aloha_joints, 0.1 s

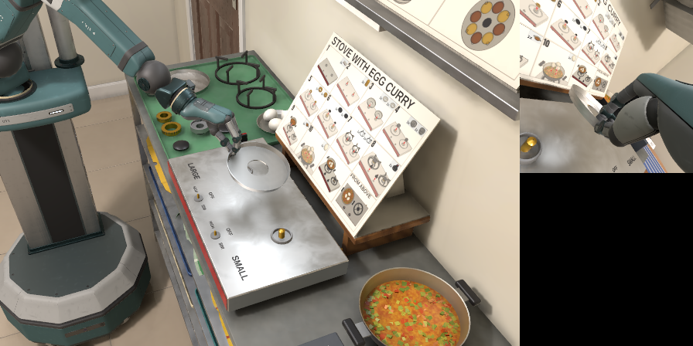R joints -40 35 92 -9 0, 601 475 178, 32 27 -91, 69 59 42, 0, tips 15 44 122, 21 54 125, 4 54 125. Torso joints 611. Base. Camera 1517 177 887, -72 29 -63, 37 93 0
[-0.700, 0.606, 1.608, -0.151, -0.003, 0.00, 0.015, 0.044, 0.122, 0.021, 0.054, 0.125, 0.004, 0.054, 0.125, 0.611, 0.000, 0.000, 0.000]

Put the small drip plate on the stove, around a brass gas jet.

[-0.651, 0.734, 1.416, -0.096, -0.006, 0.00, 0.020, 0.075, 0.104, 0.019, 0.029, 0.111, 0.005, 0.039, 0.116, 0.611, 0.000, 0.000, 0.000]
